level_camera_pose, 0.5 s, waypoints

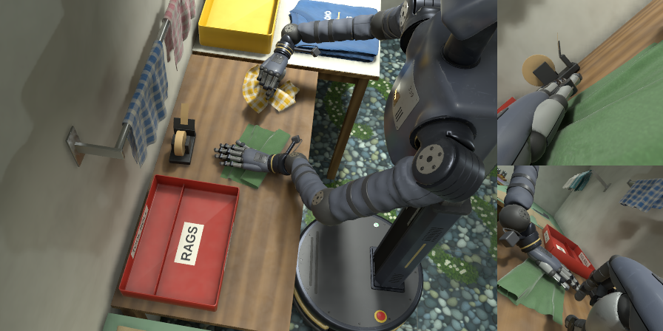R 111 1224 1078, -25 82 -51, -36 -57 -74, 10, tips 15 29 124, 15 65 126, 7 43 75, -10 40 66, -21 39 60. L 22 1360 881, -42 89 15, 85 45 -29, 30, tips 57 -103 74, 27 -144 97, 4 -153 102, -17 -144 98, -40 -123 85. Base. Camera 2099, 3 84 54, 100 -3 0
R528806520475582449464443426010t500500500i500500500m500500500r500500500l500500500 L506840470458589515585545471030t500500500i500500500m500500500r500500500l500500500 B500500500

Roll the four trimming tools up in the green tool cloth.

Ri500500499r499500500 L513836467457589515584546471031
